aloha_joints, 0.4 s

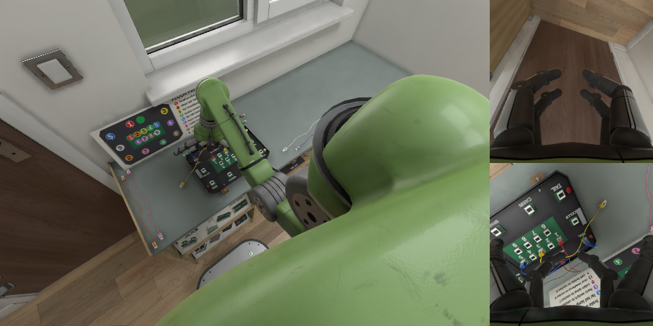R joints 2 -22 74 66 78 -153 7, 475 -161 133, 7 21 -98, 47 86 21, 126, tips 18 -101 130, 18 104 128, -18 18 147, -18 -18 146. L joints 50 -26 69 78 55 -117 -80, 426 495 147, 48 13 -87, -27 96 0, 30, tips 18 23 147, 18 -23 146, -18 -23 147, -18 23 147. Torso joints 646. Base. Camera 85 -39 735, 39 -29 -87, -60 -80 0
[0.868, -0.458, 1.197, 1.366, 0.968, -2.035, -1.393, 0.24, 0.018, 0.023, 0.147, 0.018, -0.023, 0.146, -0.018, -0.023, 0.147, -0.018, 0.023, 0.147, 0.042, -0.380, 1.298, 1.158, 1.361, -2.677, 0.120, 1.00, 0.018, -0.101, 0.130, 0.018, 0.104, 0.128, -0.018, 0.018, 0.147, -0.018, -0.018, 0.146, 0.646, 0.000, 0.000, 0.000]

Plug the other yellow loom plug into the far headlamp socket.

[0.868, -0.459, 1.197, 1.365, 0.969, -2.035, -1.393, 0.24, 0.018, 0.023, 0.147, 0.018, -0.023, 0.147, -0.018, -0.023, 0.147, -0.018, 0.023, 0.147, 0.049, -0.272, 1.451, 0.714, 1.560, -2.638, 0.454, 1.00, 0.018, -0.099, 0.130, 0.018, 0.103, 0.128, -0.018, 0.018, 0.147, -0.018, -0.018, 0.146, 0.646, 0.000, 0.000, 0.000]
